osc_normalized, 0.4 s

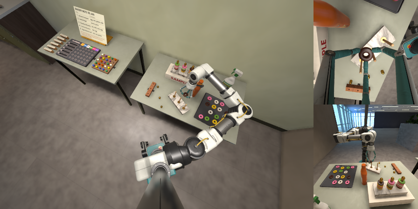R 476 -413 166, -1 0 -100, -50 87 1, 39, tips 0 -24 199, 22 13 199, -24 14 199. Base. Camera 129 -28 1038, 35 -10 -93, -29 -96 -1

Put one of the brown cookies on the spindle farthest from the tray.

[0.258, 0.279, -0.040, -0.004, -0.005, -0.001, 0.73, 0.000, 0.000, 0.000, -0.001, 0.008, 0.005, 0.000, 0.000, 0.000, 0.000, 0.000, 0.000]
